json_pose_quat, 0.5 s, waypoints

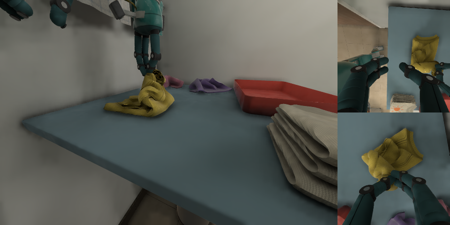R 502 185 109, 2 9 -100, 53 84 9, 0, tips 0 -4 145, 12 2 146, -12 6 146. L 326 256 194, 1 0 -100, 99 -12 1, 23, tips 0 21 146, 12 -19 147, -12 -19 147. Base. Head 17 23. Camera 191 28 123, 88 27 -39, 29 -96 0
{"right": {"position": [0.502, 0.185, 0.109], "rotation": [0.000, 0.277, 0.960, 0.044], "gripper": 0.000, "thumb": [0.000, -0.004, 0.145], "index": [0.012, 0.002, 0.146], "middle": [-0.012, 0.006, 0.146]}, "left": {"position": [0.326, 0.256, 0.194], "rotation": [0.002, 0.749, 0.662, 0.002], "gripper": 0.023, "thumb": [0.000, 0.021, 0.146], "index": [0.012, -0.019, 0.147], "middle": [-0.012, -0.019, 0.147]}, "base": [0.000, 0.000, 0.000], "head": [0.299, 0.401]}

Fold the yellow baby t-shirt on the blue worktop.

{"right": {"position": [0.491, 0.129, 0.118], "rotation": [0.003, 0.136, 0.991, 0.005], "thumb": [0.000, 0.024, 0.125], "index": [0.012, -0.018, 0.134], "middle": [-0.012, -0.015, 0.134]}, "left": {"middle": [-0.012, -0.020, 0.147]}}
